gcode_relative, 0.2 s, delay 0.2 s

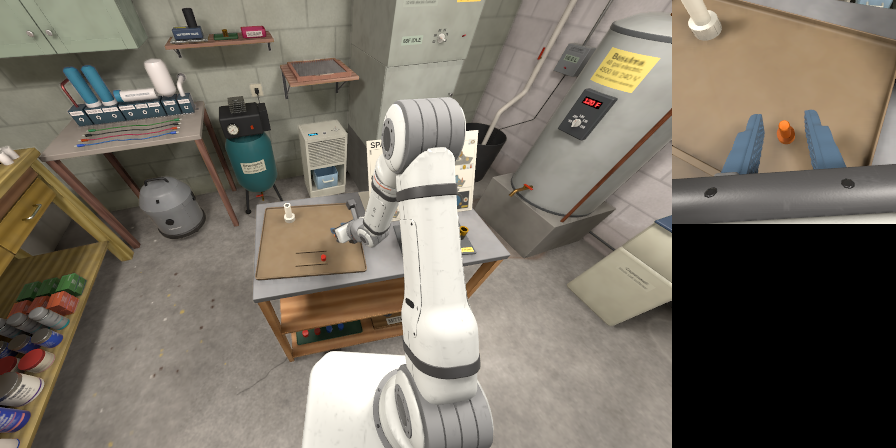R 594 179 60, 61 46 -64, 60 -80 0, 35. Base. Camera 3 155 730, 67 4 -74, 6 -100 0

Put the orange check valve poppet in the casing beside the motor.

G91 G1 X1.2 Y1.0 Z-3.5
